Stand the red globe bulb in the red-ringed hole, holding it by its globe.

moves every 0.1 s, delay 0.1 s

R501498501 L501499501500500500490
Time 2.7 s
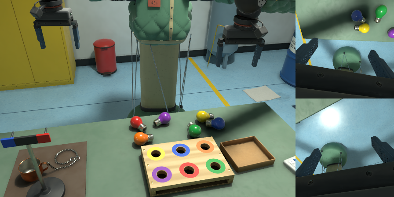C534 R425585454500600500400500502110e342547549 L575595435500600500400500502110e677557509

R501498501 L493499501499499500500
L480500500499497500484
L465502499498495499500
L454504498497493499490
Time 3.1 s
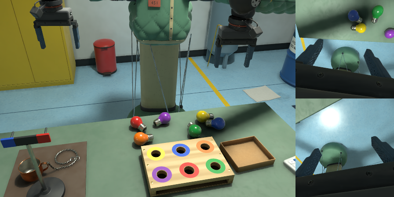C534 R425585455500600500400500502110e342547549 L570595435500600499400500499091e675557506

R500499501 L449506498497492499500e463500470
L449506497497491499490
L448507498496491499500
L449508498496491499500
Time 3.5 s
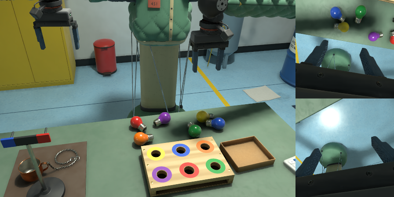C534 R424585454500600500400500502110e342548549 L551598434503600496401502488071e660556495

L450510498496490499500
R502498501 L451511497496489499500e454503475
Re503498494 L450513497496489499500e451503476
L451514497496489498500e452507478
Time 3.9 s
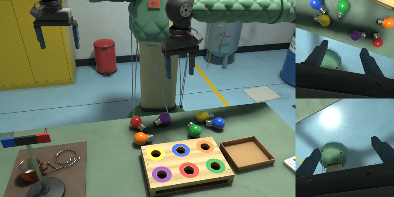C534 R425585454500600500400500502110e342548549 L526603433506599490404503471071e643557485

L451517497495488498500e449510479
L454520497495487498500e449510482
L455524497495487499500e450511484
L458526496494486499500
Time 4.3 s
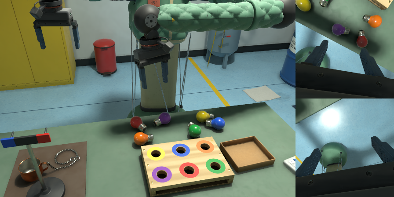C534 R425585454500600500400500502110e342547549 L505612431511598486411504454071e622559477

L461531496493484498500
L466534496493483498500
L475531497495486498500
L485524498496489498500
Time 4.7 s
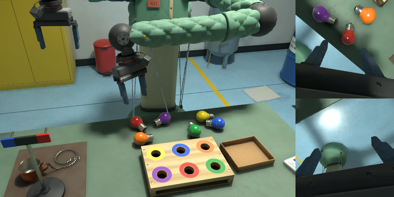C534 R424585454500600500400500502110e342547549 L489626429518596481424501434071e603565473

L494514499497494499500
hold
hold
hold
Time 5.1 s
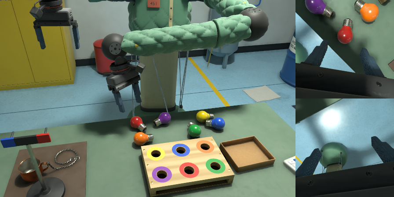C534 R425585454500600500400500502110e343547549 L486631429521595479430500429071e597569473

hold
hold
hold
L502497501
hold
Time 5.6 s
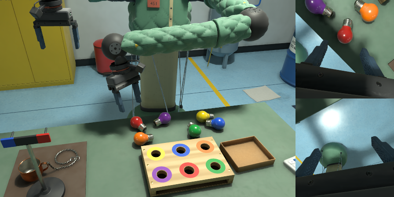C534 R424585454500600500400500502110e342547549 L486631429521596479429500429071e597569473

hold
L501499502
hold
L502501501
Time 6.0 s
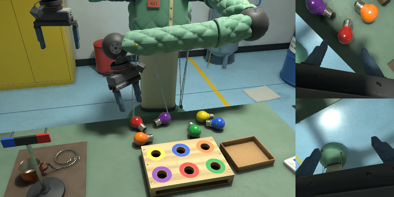C534 R425585454500600500400500502110e343547549 L486631429521596479429500429071e597569473

L504509498e495507500
L506519496e495509500
L507526495499499500500
L508527495
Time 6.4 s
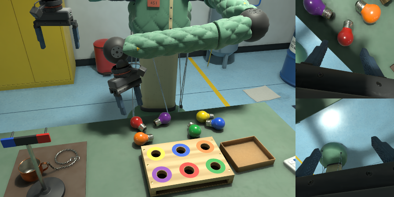C534 R425585454500600500400500502110e342547549 L487635428521596479430500429071e598570473

L507524495
L505519497
L504513498
L503508499
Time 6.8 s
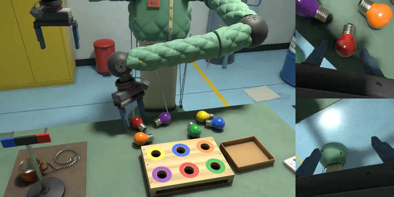C534 R425585454500600500400500502110e342547549 L490646425521595479430500428071e598576473

hold
hold
L501498501500500500469
hold
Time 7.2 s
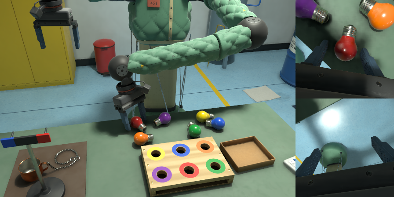C534 R425585454500600500400500502110e342547549 L490649425521595479430500428071e599578474

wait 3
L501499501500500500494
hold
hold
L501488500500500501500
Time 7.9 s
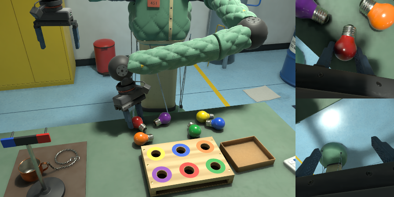C534 R425585454500600500400500502110e342547549 L490649425522595479430500428044e599578474

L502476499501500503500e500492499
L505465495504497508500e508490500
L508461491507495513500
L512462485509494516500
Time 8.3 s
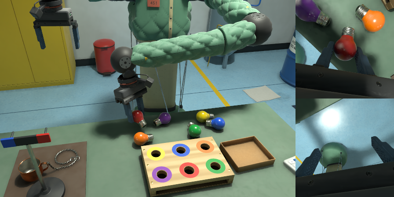C534 R425585454500600500400500502110e342547549 L491639423515597483432498427045e602574474

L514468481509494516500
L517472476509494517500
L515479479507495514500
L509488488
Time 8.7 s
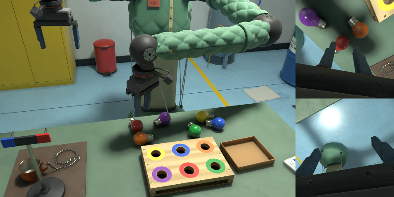C534 R425585454500600500400500502110e342547549 L497626414493600497440493421038e612575476

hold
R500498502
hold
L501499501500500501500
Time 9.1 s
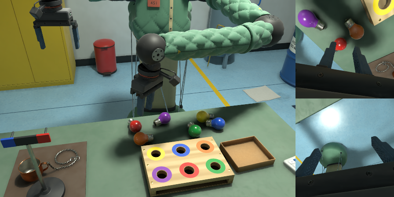C534 R424585455500600500400500502110e342547549 L498625412490599499441493420038e614576476

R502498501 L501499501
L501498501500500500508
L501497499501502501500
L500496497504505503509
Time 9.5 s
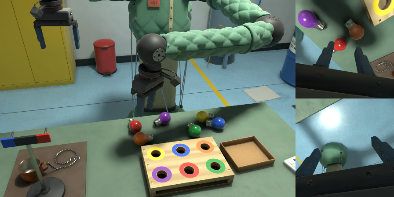C534 R425585454500600500400500502110e342547549 L498625412489599499441493420046e614577476

L499496494507508505500
L498496493510511506508
L498499494511512507500
L498502497511512508508
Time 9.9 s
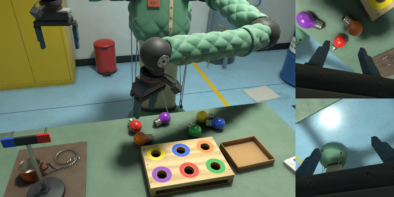C534 R424585455500600500400500502110e342547549 L497623409483598512431497428062e611579476

L498505499511512508500
L497506501511512507500
L496510504511513507500
L496513506510512507500
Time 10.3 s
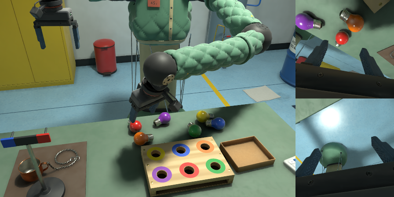C534 R425585454500600500400500502110e342547549 L496626408477593530421500439070e605584475

L496514507509510506500
L498511506507508505500
L499505504504505503500
hold
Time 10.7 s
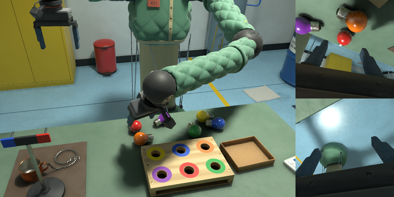C534 R425585454500600500400500502110e342547549 L494632410475585546412500452070e598590476

L501499502
hold
hold
L499505504
L496514509e491506500
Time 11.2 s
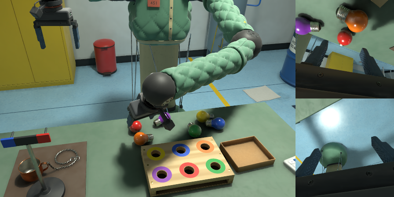C534 R425585455500600500400500502110e342547549 L494632411475584547411500453070e597590476

L495521513
L494523514499501500500
L494523515
L494518512
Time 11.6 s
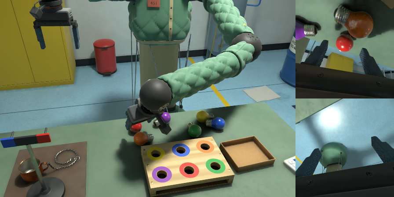C534 R425585454500600500400500502110e342547549 L492641415476585547411500454070e598594477

L496514510
L497509507
L499504504
L500501503
